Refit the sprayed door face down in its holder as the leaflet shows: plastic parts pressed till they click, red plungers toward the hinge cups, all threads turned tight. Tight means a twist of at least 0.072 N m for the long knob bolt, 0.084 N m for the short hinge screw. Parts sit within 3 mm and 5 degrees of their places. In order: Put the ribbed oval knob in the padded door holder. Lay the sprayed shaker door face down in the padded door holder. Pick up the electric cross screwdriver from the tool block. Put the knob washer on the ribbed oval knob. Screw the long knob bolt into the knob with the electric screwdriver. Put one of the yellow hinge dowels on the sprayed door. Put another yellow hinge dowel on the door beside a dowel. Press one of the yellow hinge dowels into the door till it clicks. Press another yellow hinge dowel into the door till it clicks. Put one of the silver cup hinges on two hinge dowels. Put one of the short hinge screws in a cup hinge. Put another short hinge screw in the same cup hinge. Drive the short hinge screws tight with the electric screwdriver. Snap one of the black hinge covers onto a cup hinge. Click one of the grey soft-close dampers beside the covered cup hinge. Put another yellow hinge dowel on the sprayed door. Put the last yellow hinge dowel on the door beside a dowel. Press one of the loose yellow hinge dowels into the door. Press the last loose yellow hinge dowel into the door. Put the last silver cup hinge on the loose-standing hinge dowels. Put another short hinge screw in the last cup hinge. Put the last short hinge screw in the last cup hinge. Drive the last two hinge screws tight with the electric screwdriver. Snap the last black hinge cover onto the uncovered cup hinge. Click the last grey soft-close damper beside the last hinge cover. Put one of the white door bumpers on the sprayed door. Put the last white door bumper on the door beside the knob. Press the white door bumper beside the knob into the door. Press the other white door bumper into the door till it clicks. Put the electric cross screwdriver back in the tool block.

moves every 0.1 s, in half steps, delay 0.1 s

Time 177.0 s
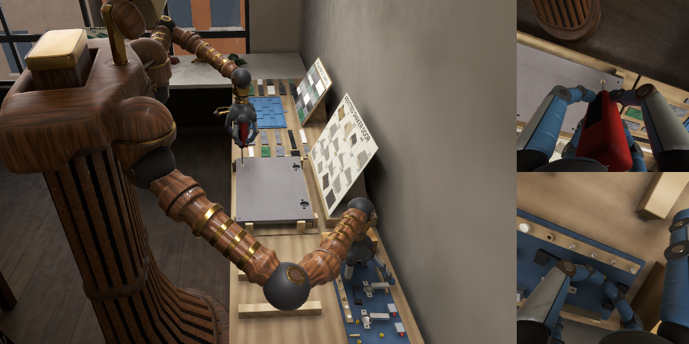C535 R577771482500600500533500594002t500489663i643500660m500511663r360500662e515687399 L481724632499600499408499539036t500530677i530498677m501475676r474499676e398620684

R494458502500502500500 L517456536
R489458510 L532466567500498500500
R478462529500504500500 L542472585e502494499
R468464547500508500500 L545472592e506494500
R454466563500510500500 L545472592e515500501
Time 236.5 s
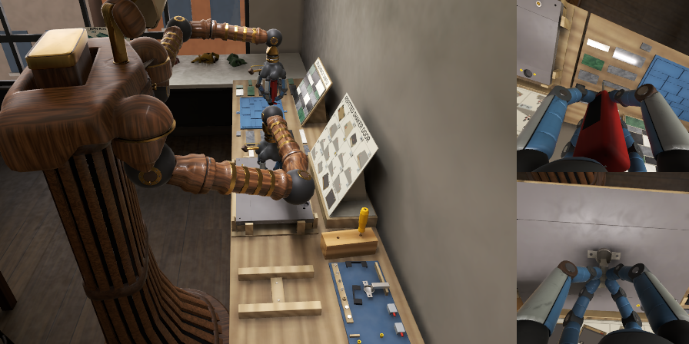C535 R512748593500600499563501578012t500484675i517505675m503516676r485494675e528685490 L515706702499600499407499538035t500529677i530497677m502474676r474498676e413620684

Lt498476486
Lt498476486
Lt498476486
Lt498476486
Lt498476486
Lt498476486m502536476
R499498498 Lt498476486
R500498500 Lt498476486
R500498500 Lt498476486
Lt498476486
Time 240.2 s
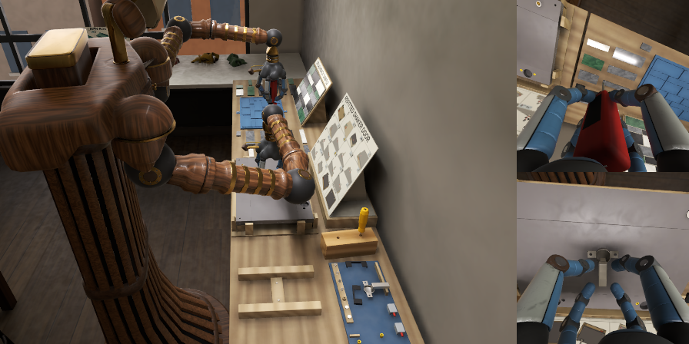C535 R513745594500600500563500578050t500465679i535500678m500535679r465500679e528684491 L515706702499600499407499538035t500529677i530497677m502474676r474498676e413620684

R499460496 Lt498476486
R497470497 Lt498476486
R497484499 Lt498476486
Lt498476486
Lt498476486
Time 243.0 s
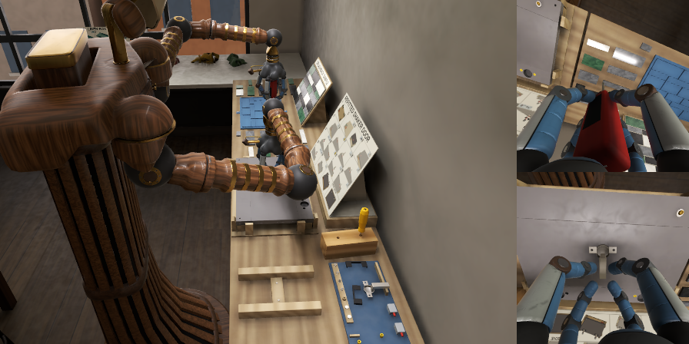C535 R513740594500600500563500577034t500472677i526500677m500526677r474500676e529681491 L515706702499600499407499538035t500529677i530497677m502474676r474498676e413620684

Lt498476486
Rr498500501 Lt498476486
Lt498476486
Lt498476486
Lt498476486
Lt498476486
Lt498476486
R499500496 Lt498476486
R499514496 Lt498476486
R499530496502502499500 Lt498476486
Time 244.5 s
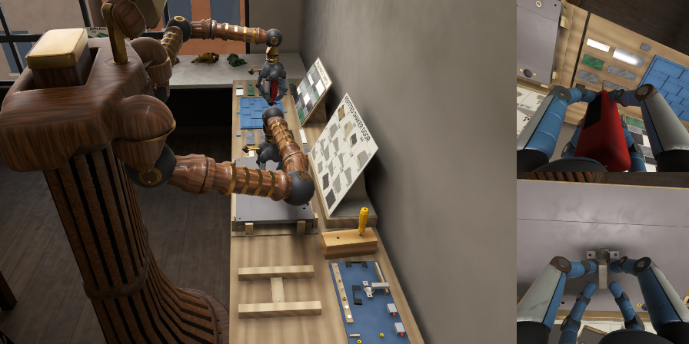C535 R513749593500600500564500577041t500470679i531500678m500530679r469500678e528686490 L515706702499600499407499538035t500529677i530497677m502474676r474498677e413620684

R499502498 Lt498476486
Lt498476486r534499478
R499498496t500502500i499500500m500498500r501500500 Lt498476486
Rt500505500i496500500m500496500r504500500 Lt498476486
Rm500496500 Lt498476486
Rt500505500i496500500m500495500r504500500 Lt498476486
Rt500505500i496500500m500495500r504500500 Lt498476486
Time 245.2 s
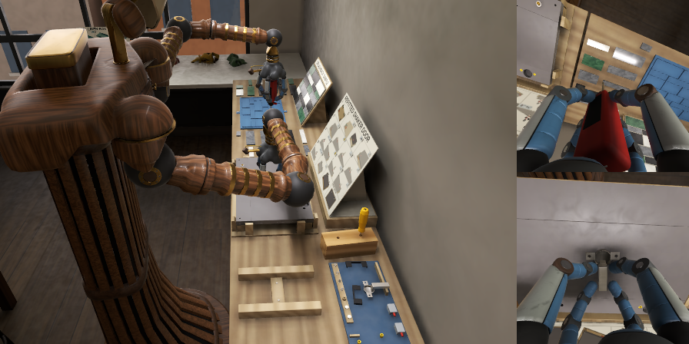C535 R513750593500600500564500577034t500474679i528500679m500527679r472500679e527687490 L515706702499600499407499538035t500529677i530497677m502474676r474498677e413620684

Rt500505500i496500500m500495500r504500500 Lt498476486
Rt500500499i495500500m500495500r505500500 Lt498476486
Rt500499500i501500500m500500499r502500500 Lt498476486
Rt500506498i494499497m500494497r506501497 Lt498476486
Rt500511495i488499493m499488493r511501493 Lt498476486
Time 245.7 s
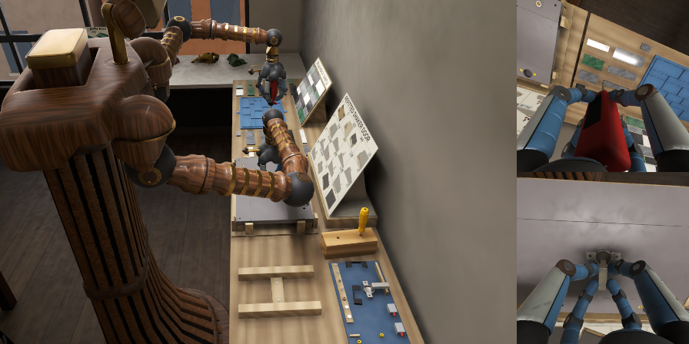C535 R513750593500600500564500577027t500476679i525501679m500523679r476499679e527687490 L515706702499600499407499538035t500529677i530497677m502474676r474498677e413620684

Rt500514493i482499491m499483491r516501491 Lt498476486
Lt498476486
Rt500510495i485495492m496486493r511504495 Lt498476486
Ri486492492r508507496 Lt498476486
Ri486491492m494488493 Lt498476486
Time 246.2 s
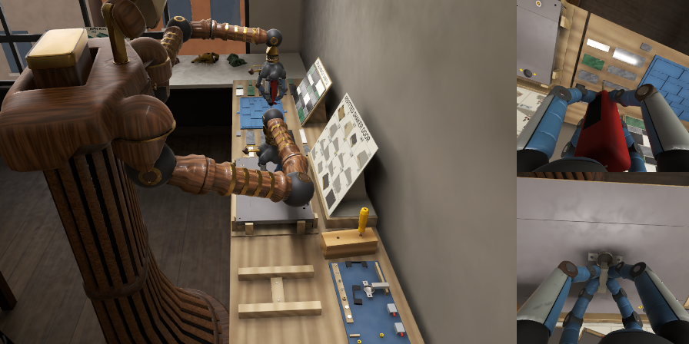C535 R513750593500600500564500577017t500482677i521505677m504519677r482496675e527687490 L515706702499600499407499538035t500529677i530497677m502474676r474498677e413620684

R497496499 Lt498476486
R497480499i486490493m493488494r508509496e505484507 Lt498476486
R499462498 Lt498476486
R505454502i486489492m492488494r508510496 Lt498476486
R510456509 Lt498476486
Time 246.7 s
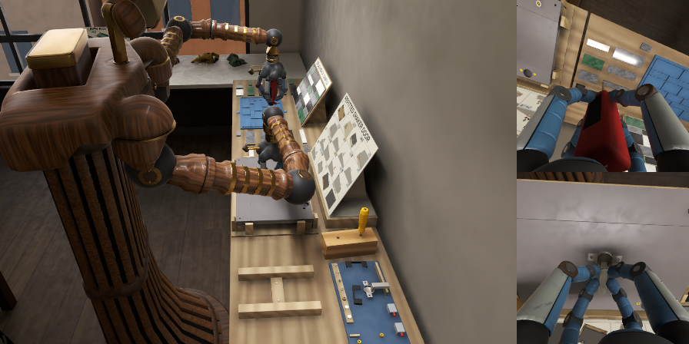C535 R513747594500600500564499577018t500481678i521504677m504519677r482496676e528684490 L515706702499600499407499538035t500529677i530497677m502474676r474498677e413620684

R528470526t501509495i486488492r508511496 Lt498476486
R547486545 Lt498476486
R560494557500502500500e489468559 Lt498476486
R567496565500504500500t501510495i486487492m490487493r508512496e483462567 Lt498476486
R570496567e477462574 Lt498476486
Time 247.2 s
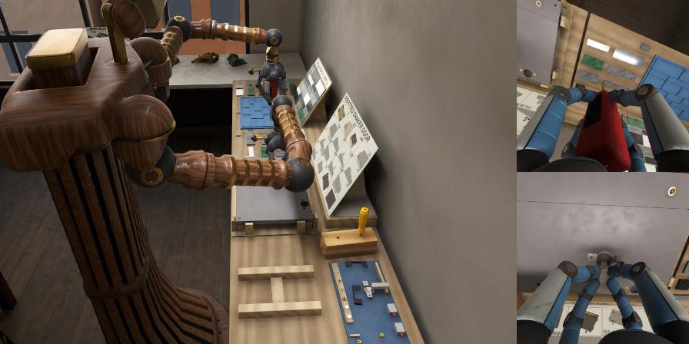C535 R523740603499600500564501577018t500481678i521504677m504519677r482497676e528678499 L515706702499600499407499538035t500529677i530497677m502474676r474498677e413620684

R570496567501502497500 Lt498476486
R564494560 Lt498476486
R558494556503502497500t501510494m489487493r508512495 Lt498476486
R553498549503502497500t501510494 Lt498476486
R547504543503502497500t501510494m488487493 Lt498476486r534499477
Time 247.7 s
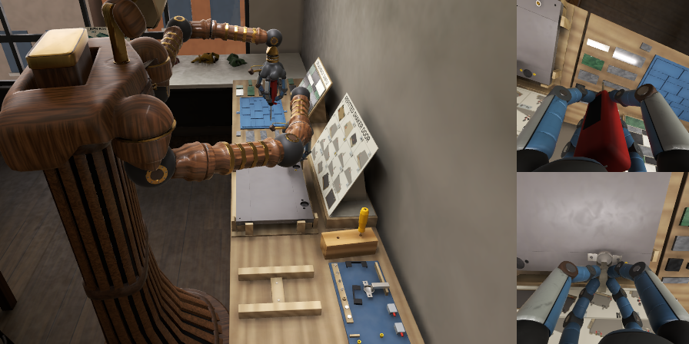C535 R542740621498600499566502575018t500481678i521504677m503519677r481497676e519668519 L515706702499600499407499538035t500529677i530497677m502474676r474498677e413620684

R537508534t501510495 Lt498476486
R521516518t502510495 Lt498476486
R505522502t502510495 Lt498476486
R498518494t502510495m488487493 Lt498476486
Rt502510494 Lt498476486
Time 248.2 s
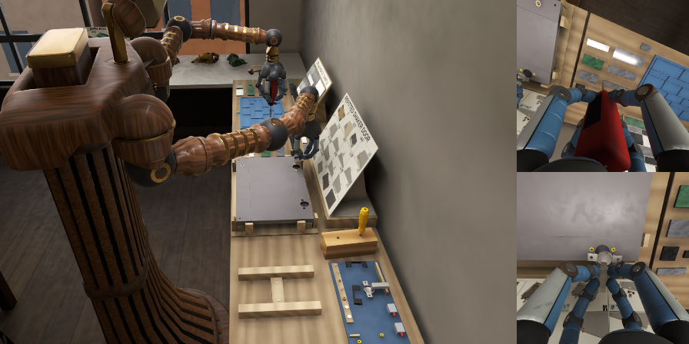C535 R550744630499600499567501574018t500481678i521504677m503519677r481497676e509664533 L515706702499600499407499538035t500529677i530497677m502474676r474498676e413620684

Rt502510494 Lt498476486
Rt502510494 Lt498476486
Rt502510494 Lt498476486i466500479
Rt502510495 Lt498476486
Rt502510495 Lt498476486
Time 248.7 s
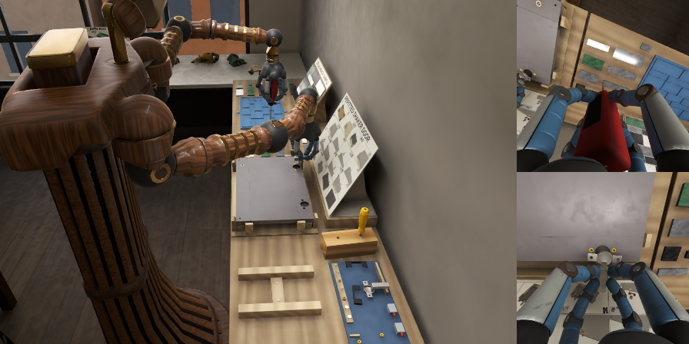C535 R550745630500600500567500575018t500481677i521504677m503519677r481497676e509665533 L515706702499600499407499538035t500529677i530497677m502474676r474498676e413620684

R498496494t502510494 Lt498476486
Rt502510494 Lt498476486
Rt502510494 Lt498476486
Rt502510494 Lt498476486
Rt502510494 Lt498476486m502535477
Rt502510495 Lt498476486
Rt502510495 Lt498476486
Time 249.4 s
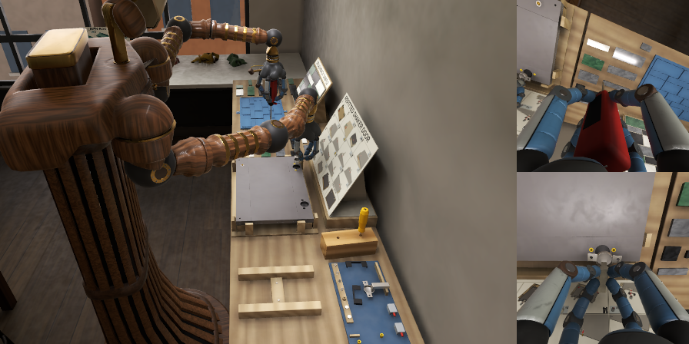C535 R550745630500600500567500575018t500481677i521504677m503519677r481497676e509665533 L515706702499600499407499538035t500529677i530497677m502474676r475498676e413620684

R495496493t502510495 Lt498476486
Rt502510494 Lt498476486
R495496493t502510494 Lt498476486
Rt502510494m488487492 Lt498476486i466499479
Rt502510494 Lt498476486
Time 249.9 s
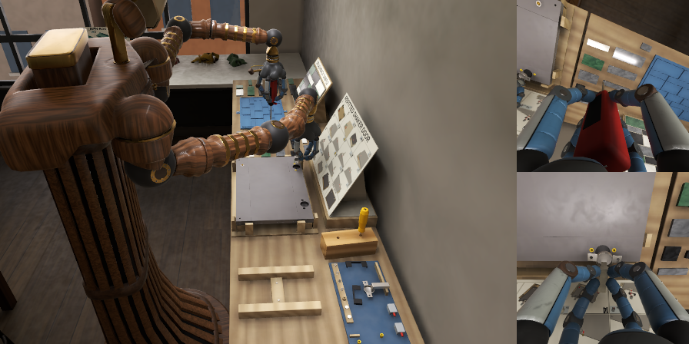C535 R550745629500600500567500574018t500481677i521504677m503519677r481497676e510665532 L515706702499600499407499538035t500529677i530497677m502474676r475498676e413620684

Rt502510495 Lt498476486
R496498495501500496500t502510495 Lt498476486
R494500494501498491500t502510495 Lt498476486
R491502493500496487500t502510494 Lt498476486
R489502493499494485500t502510494m488487493 Lt498476486
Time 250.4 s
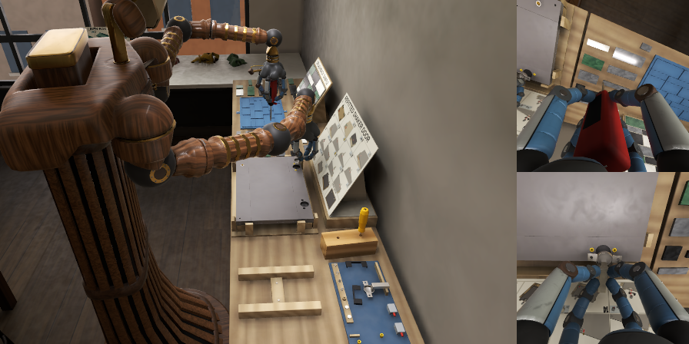C535 R550745629504600500566497575018t500481678i521504677m503519677r481497676e511666530 L515706702499600499407499538035t500529677i530497677m502474676r475498676e413620684

R490502495501494485500t502510494e506500494 Lt498476486
R490502495502496487500t502510495 Lt498476486
R492502494500496487500t502510495 Lt498476486
R492504494499496485500t502510495 Lt498476486r535500477
R490504497500496487500t502510494 Lt498476486
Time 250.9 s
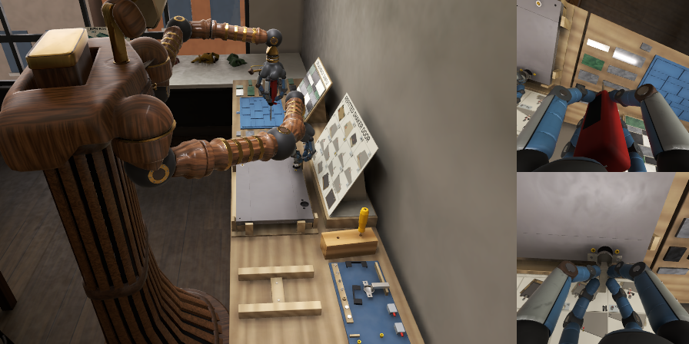C535 R548747629518598501561488578018t500481678i521504677m503519677r481497676e515668525 L515706702499600499407499538035t500529677i530497677m502474676r475498676e413620684

R492504496501496491500t502510494 Lt498476486
R496506495501498496500t502510494 Lt498476486m501535477
R496508495t502510495 Lt498476486
R492506496t502510495 Lt498476486
R490502497t502510495 Lt498476486
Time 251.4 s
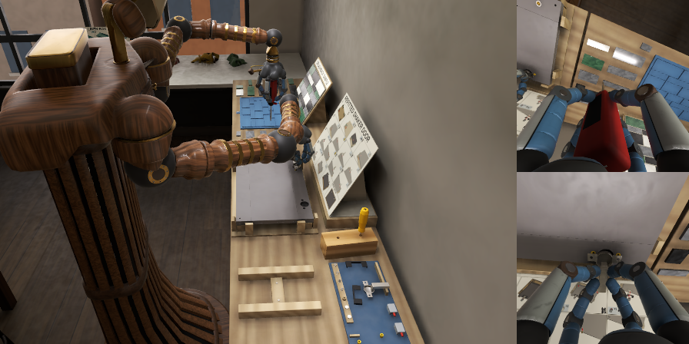C535 R547749628524597501559485579018t500481678i521504677m503519677r481497676e516669524 L515706702499600499407499538035t500529677i530497677m502474676r475498676e413620684

R492498496t502510494 Lt498476486
R497498497499500504500t502510494 Lt498476486
R499500496501500508500t502510494 Lt498476486
R499500498501500508500t502510494 Lt498476486
R499500496501500508500t502510495 Lt498476486
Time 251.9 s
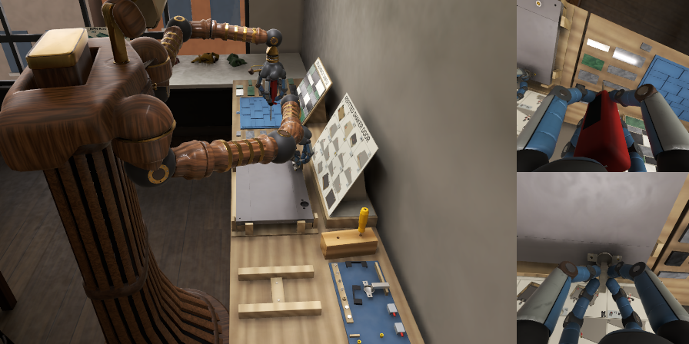C535 R547750628520598501560487579018t500481677i521504677m503519677r481497676e515670524 L515706702499600499407499538035t500529677i530497677m502474676r475498676e413620684

R499500496500500506500t502510495 Lt498476486
R499500496498500507500t502510495 Lt498476486
R499500496499500509500t502510494 Lt498476486
R499502496501500508500t502510494 Lt498476486
R501502496501500508500t502510494 Lt498476486
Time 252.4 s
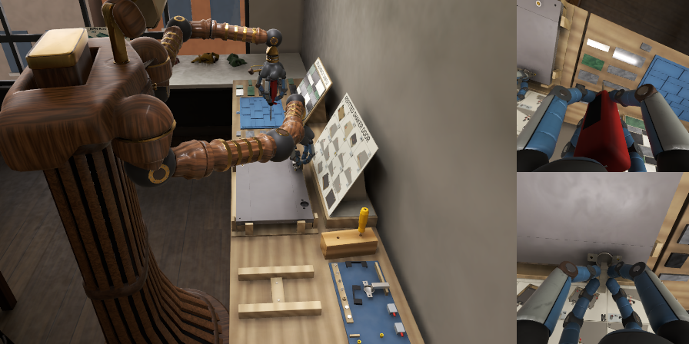C535 R548750629513599500561492579018t500482677i521504677m503519677r481497676e514670526 L515706702499600499407499538035t500529677i530497677m502474676r475498676e413620684

R499502496501500508500t502510495 Lt498476486
R499502496501498508500t502510495 Lt498476486
R499502496499498509500t502510495 Lt498476486
R499502496498500507500t502510494m488486492 Lt498476486
R499502496500500506500t502510494 Lt498476486
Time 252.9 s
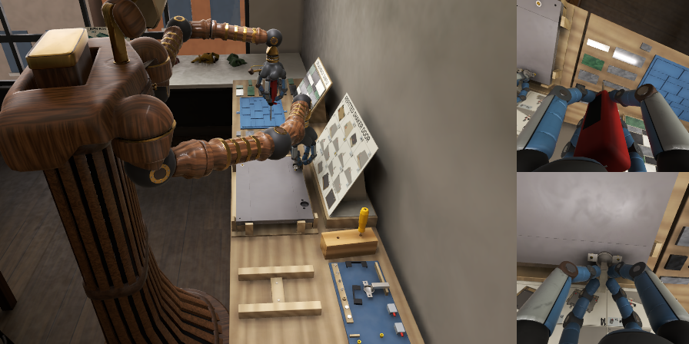C535 R548751629505600500560497580018t500482677i521504677m503519677r481497676e512669529 L515706702499600499407499538035t500529677i530497677m502474676r475498676e413620684

R498504494500500506500t502510494 Lt498476486
R498508494500500506500t502510494 Lt498476486
R498510494t502510494 Lt498476486
R498510494501500502500t502510494 Lt498476486
Rt502510495 Lt498476486
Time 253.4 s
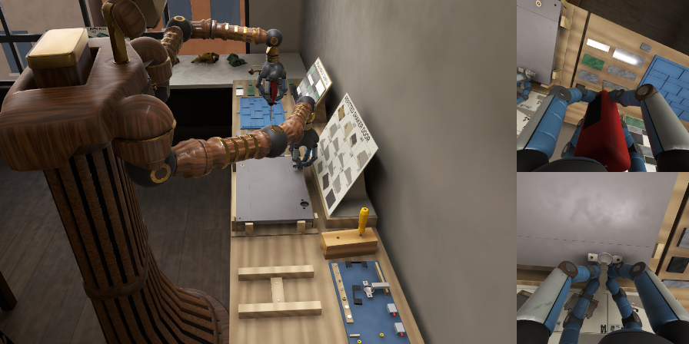C535 R549754629500600500561500579018t500482677i521504677m503519677r481497676e509669532 L515706702499600499407499538035t500529677i530497677m502474676r475498676e413620684

Rt502510494 Lt498476486
Rt502510494 Lt498476486
Rt502510494 Lt498476486
Rt502510495 Lt498476486
Rt502510495 Lt498476486
Rt502510495 Lt498476486
Rt502510494 Lt498476486
Rt502510494 Lt498476486
Rt502510494 Lt498476486
Rt501505497i493496496m496493496r504504498 Lt498476486
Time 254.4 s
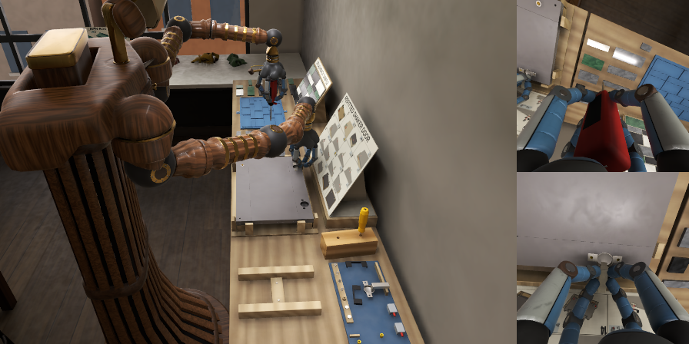C535 R549754629500600500561500579018t500481677i520504677m503519677r481497676e509669532 L515706702499600499407499538035t500529677i530497677m502474676r475498676e413620684

Rt500500501i499500500m500499500r501500500 Lt498476486
Rt500499500i501500500m500501500r499500500 Lt498476486
Rt500498500i502499500m499502500r498501500 Lt498476486
Rt500498500i502498500m499502500r497501500 Lt498476486
Rt500497500i503498500m499503500r497501500 Lt498476486
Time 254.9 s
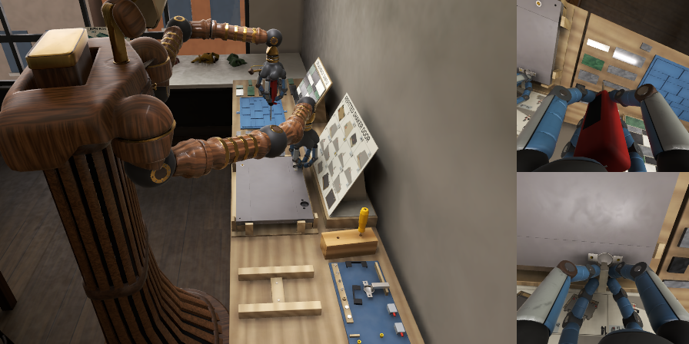C535 R549754629500600500561500579022t500479678i522506677m504521677r480496676e509669532 L515706702499600499407499538035t500529677i530497677m502474676r475498676e413620684

Rt500492500i507497500m498507500r492502501 Lt498476486i466499480
Ri509496501m498507501r492503502 Lt498476486
Rt500495501i506496502m498505501 Lt498476486
Ri501498501r498502501 Lt498476486
Ri499499501m499501501r500501501 Lt498476486
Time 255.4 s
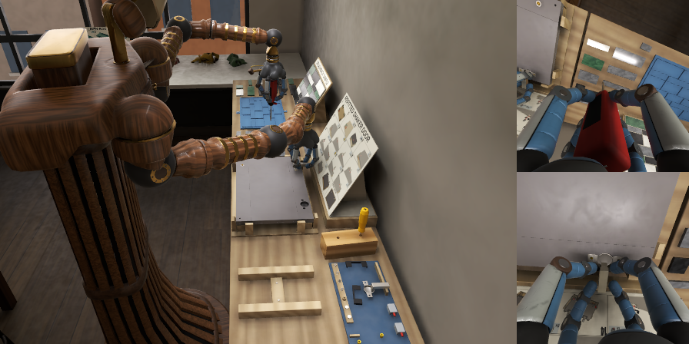C535 R549754629500600500561500579037t500471678i531501678m501528678r471499678e509669532 L515706702499600499407499538035t500529677i530497677m502474676r475498676e413620684

Rm499501501r500501501 Lt498476486
R496486495 Lt498476486
R496466495 Lt498476486
R494450489 Lt498476486
R487440475 Lt498476486
R481446458e543490453 Lt498476486
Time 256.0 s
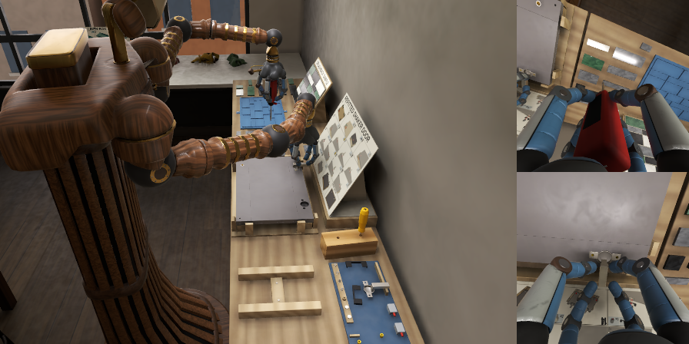C535 R548748628500600500561500579040t500470679i530500679m500530679r470500679e512668529 L515706702499600499407499538035t500529677i530497677m502474676r475498676e413620684

R476460445 Lt498476486
R475472447 Lt498476486
R479482459 Lt498476486
R487488475 Lt498476486
R492494490 Lt498476486
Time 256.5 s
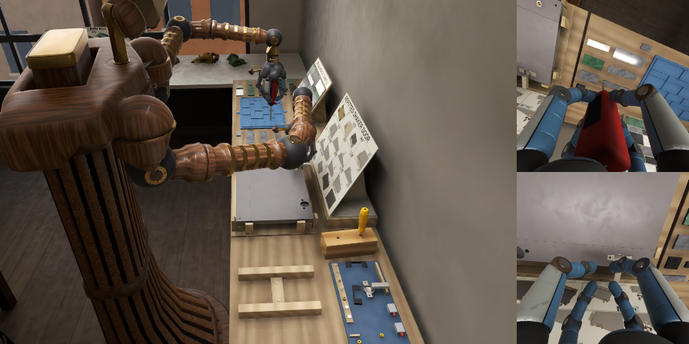C535 R543738617501600501561499579040t500470679i530500679m500530679r470500679e524669513 L515706701499600499407499538035t500529677i530497677m502474676r475498676e413620684

Lt498476486
Lt498476486r535500476
Lt498476486
Lt498476486
Lt498476486
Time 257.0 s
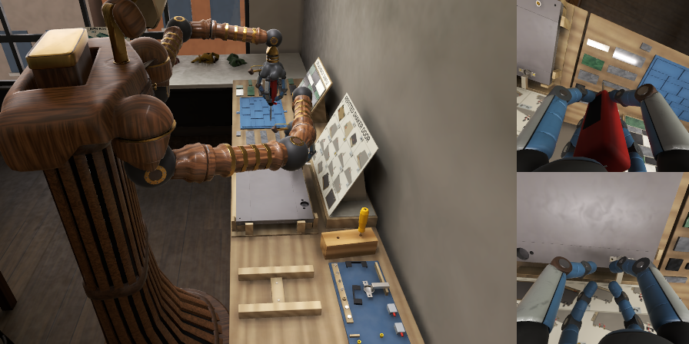C535 R543738616500600500561500579040t500470679i530500679m500530679r470500679e524669512 L515706702499600499407499538035t500529677i530497677m502474676r475498676e413620684

R499500498 Lt498476486
Lt498476486
Lt498476486
Lt498476486
Lt498476486
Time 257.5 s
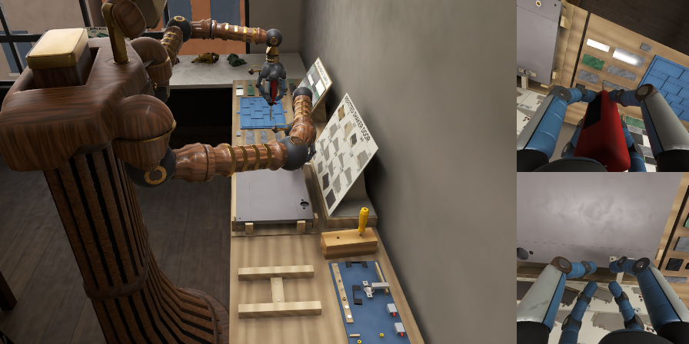C535 R543738616500600500561500579040t500470679i530500679m500530679r470500679e524669512 L515706702499600499407499538035t500529677i530497677m502474676r475498676e413620684

Rt500499500i501500500m500501500r499500500 Lt498476486
Rt500488504i517500505m500512503r483500505 Lt498476486
Rt500463508i557500507m500537507r444500507 Lt498476486
Rt500443505i582500497m500562504r418500497 Lt498476486
Rt500441496i591500475m500564496r409500475 Lt498476486
Rt500459492i560500473m500544492 Lt498476486
Rt500477494i529500482r469500481 Lt498476486
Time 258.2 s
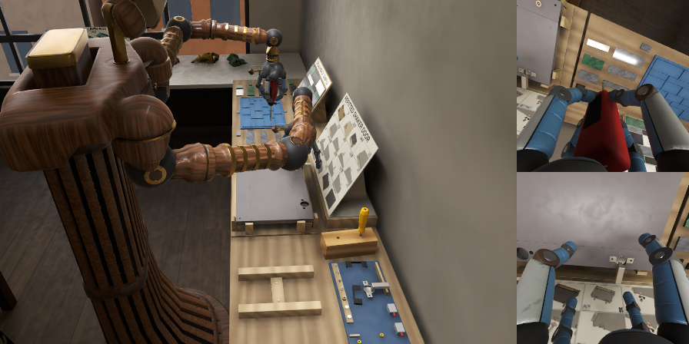C535 R543738616500600500561500579158t500411685i613500679m500588685r388500679e524669512 L515706702499600499407499538035t500529677i530497677m502474676r475498676e413620684

Rt500490497i511500491r487500490 Lt498476486
Ri506500495 Lt498476486
Lt498476486
R499496496t500502500 Lt498476486
R499488496 Lt498476486
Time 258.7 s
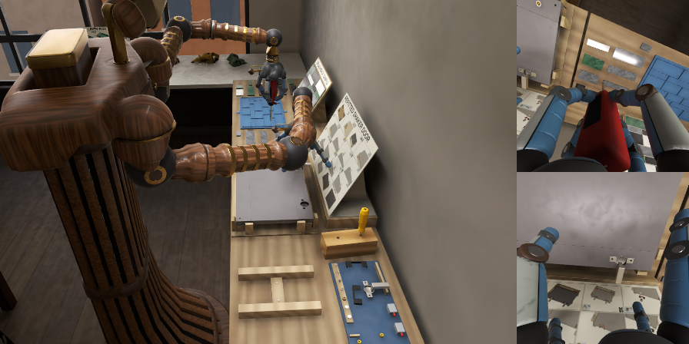C535 R543738616500600500561500579195t500388678i645500659m500609679r355500658e524669512 L515706702499600499407499538035t500529677i530497677m502474676r475498676e413620684

R499478496 Lt498476486
R497470497 Lt498476486
R496466495t500503500m500497500 Lt498476486
R497466486t500509500m500491500 Lt498476486
R497472473t500512500m500488500e512486485 Lt498476486
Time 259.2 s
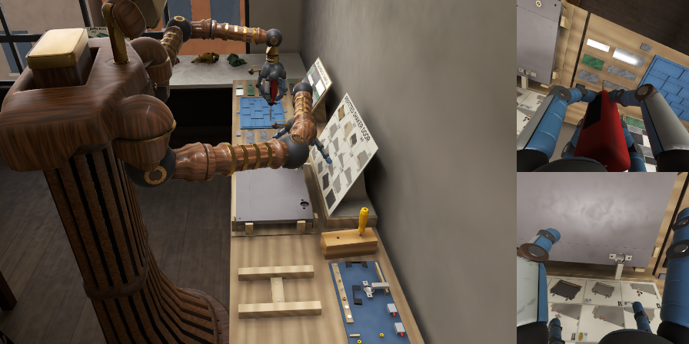C535 R543732616500600500561500579195t500392679i646500658m500609679r354500658e525667512 L515706702499600499407499538035t500529677i530497677m502474676r475498676e413620684

R496486459t500510500m500488500 Lt498476486
R495500449t500507500m500488500 Lt498476486
R495508444t500505500m500488500 Lt498476486
R495508443t500505500m500488500 Lt498476486
R495510443t500507500m500488500 Lt498476486
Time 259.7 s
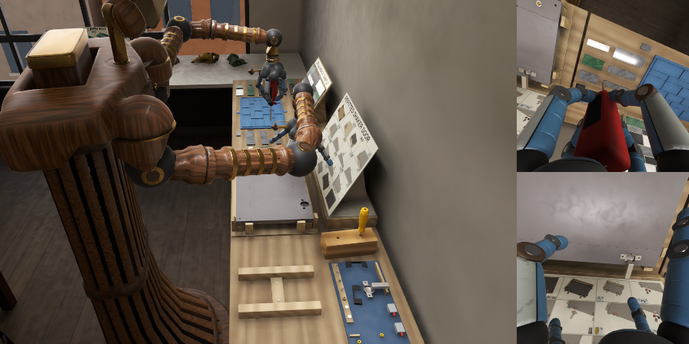C535 R542730605501600501561499579162t500407679i646500658m500589679r354500658e530668501 L515706701499600499407499538035t500529677i530497677m502474676r475498676e413620684

R495510444t500508500m500488500 Lt498476486
R495510444t500508500m500488500e511512458 Lt498476486
R495508444t500508500m500488500e511510458 Lt498476486
R495508444498502501500t500508500m500488500e507514459 Lt498476486
R495510444t500509500m500488500e504516458 Lt498476486
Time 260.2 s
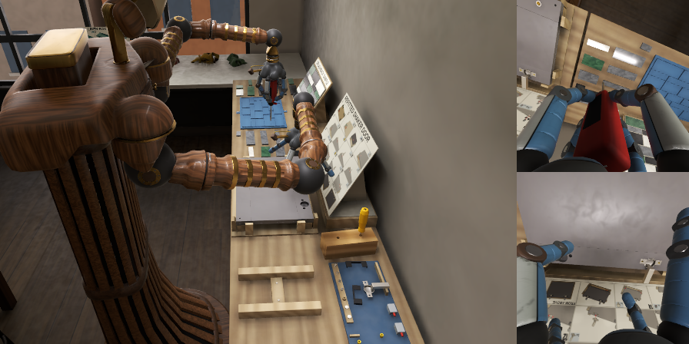C535 R542733590501600501561499579132t500419679i646500658m500570679r354500658e534673486 L515706702499600499407499538035t500529677i530497677m502474676r475498676e413620684

R497508444t500509500m500488500e504514458 Lt498476486
R499508443t500509500m500488500e504514456 Lt498476486
R499506443t500512500m500488500e503512454 Lt498476486
R499506443t500512500m500488496e503510454 Lt498476486
R501506442t500512500m500488491 Lt498476486
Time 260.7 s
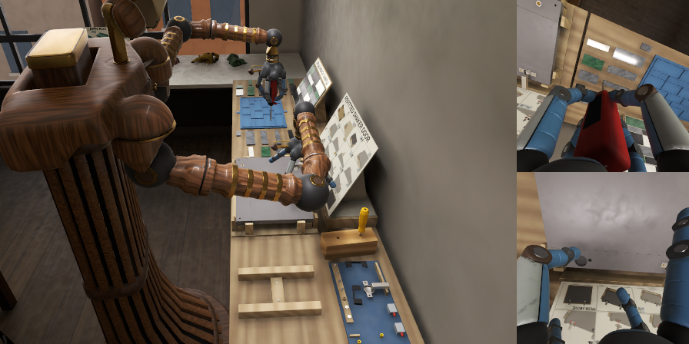C535 R541736576501600500561499579098t500434679i646500658m500552679r354500658e535677471 L515706702499600499407499538035t500529677i530497677m502474676r475498676e413620684

R504504444t500512500m500490490 Lt498476486
R504504444t500512499m500489488 Lt498476486
R505504443t500513493m500488492 Lt498476486
R508504444t500512489m500489496 Lt498476486
R508502444t500510488m500490499e497504455 Lt498476486
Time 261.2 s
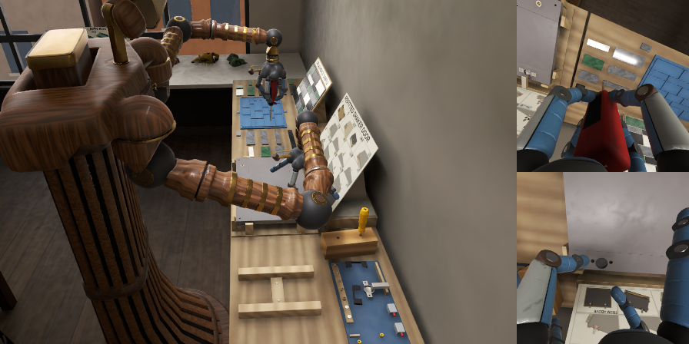C535 R543737561500600500561500579058t500455677i646500658m500533664r354500658e535681457 L515706702499600499407499538035t500529677i530497677m502474676r475498676e413620684

R505502443500502500500t500512491m500489500e497500455 Lt498476486
R508502444t500510495m500494500 Lt498476486
R508502444t500507498m500495499 Lt498476486
R508502444t500504499 Lt498476486
R508502444t500504500 Lt498476486
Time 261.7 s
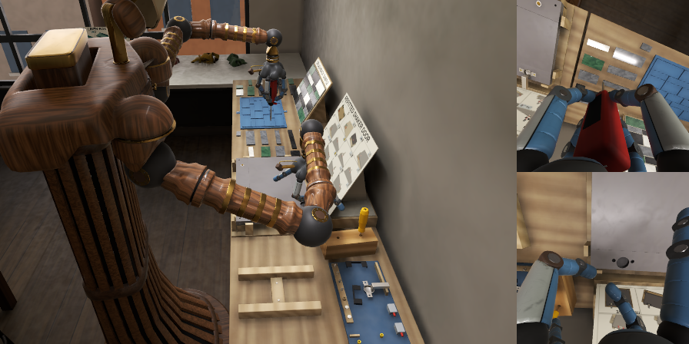C535 R545738546501600501562499578028t500473663i646500658m500520663r354500658e534683442 L515706702499600499407499538035t500529677i530497677m502474676r475498676e413620684

R508502444t500504500e492500458 Lt498476486
R507502442t500505500e491498456 Lt498476486
R507502442t500505500e489500457 Lt498476486
R508504444t500501499i499500500m500497499r501500500e488502460 Lt498476486
R511504445t500503497i497500503m500493496r504500504e486502460 Lt498476486
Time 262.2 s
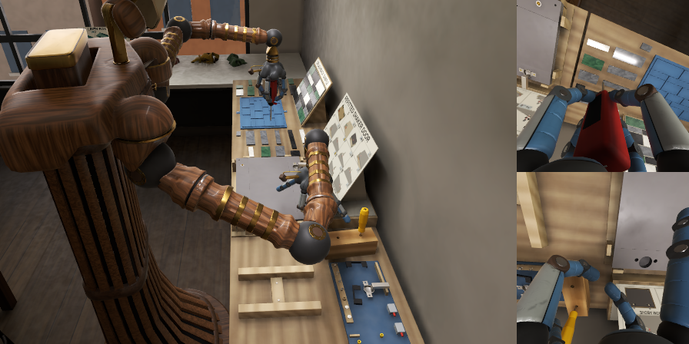C535 R548739531501600501562499578019t500480663i646500658m500518663r354500658e530684428 L515706702499600499407499538035t500529677i530497677m502474676r475498676e413620684

R511506445499502503500t500502500i501500499m500501500r499500499e486500460 Lt498476486
R511508445 Lt498476486
R512508445m500504502 Lt498476486
R513510447 Lt498476486
R513512447 Lt498476486
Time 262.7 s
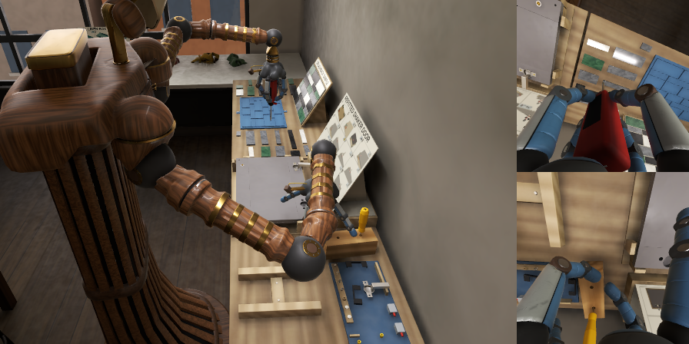C535 R551742516500600500562500578016t500482663i646500658m500518662r354500658e525685416 L515706702499600499407499538035t500529677i530497677m502474676r475498676e413620684

R515512446 Lt498476486
R516514448 Lt498476486
R516516450e482500468 Lt498476486
R516516450e483498470 Lt498476486
R518516449499502498500e484500472 Lt498476486
